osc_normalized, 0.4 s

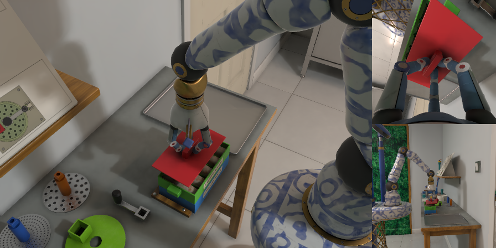R 422 31 123, 2 -1 -100, 100 -1 2, 16, tips 0 -18 147, 12 8 146, -13 8 146. Base. Camera 143 491 754, 37 -59 -72, -85 -52 -1

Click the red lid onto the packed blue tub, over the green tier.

[-0.071, 0.003, -0.057, 0.000, 0.000, 0.000, 0.98, 0.000, -0.006, 0.000, -0.006, 0.000, 0.000, 0.010, 0.003, -0.001, 0.000, 0.000, 0.000]
